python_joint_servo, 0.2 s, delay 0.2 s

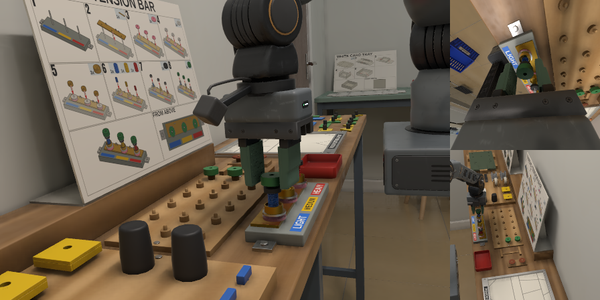R joints -59 36 95 0 49 160, 311 420 69, -1 0 -100, 98 -19 0, 36. Torso joints 483. Camera 182 906 202, 36 -91 -19, -93 -35 -8
arm.servo_j([-1.030, 0.629, 1.660, 0.003, 0.859, 2.788])
arm.gripper.move(0.036)
torso.move(0.483)

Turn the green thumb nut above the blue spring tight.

arm.servo_j([-1.033, 0.628, 1.663, -0.002, 0.857, 2.215])
